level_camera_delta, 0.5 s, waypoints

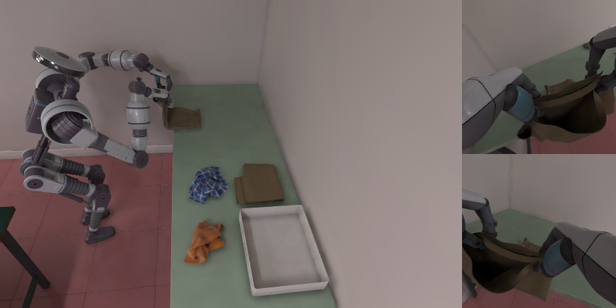R -374 1189 1733, 13 93 35, 98 -18 12, 0, tips 20 43 154, 25 63 155, 6 63 155. L -396 1188 1890, 20 96 -21, -98 18 -13, 0, tips 22 -49 152, 30 -68 154, 6 -67 153. Base. Camera 1371, 4 69 73, 100 -6 0

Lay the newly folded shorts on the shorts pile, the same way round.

R589573511495500543500t505530489i503481493m500492496 L589575512495501543500t503480492i499514494m500504498 B500500500
